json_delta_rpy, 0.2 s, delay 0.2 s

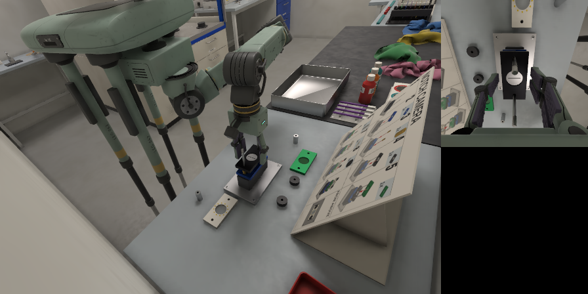R 515 -115 103, 0 0 -100, -99 14 0, 60. Base. Camera 722 -529 532, -46 62 -64, 86 48 -16

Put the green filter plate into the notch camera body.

{"arm": {"position": {"x": 5.1, "y": 4.8, "z": 39.2}}}
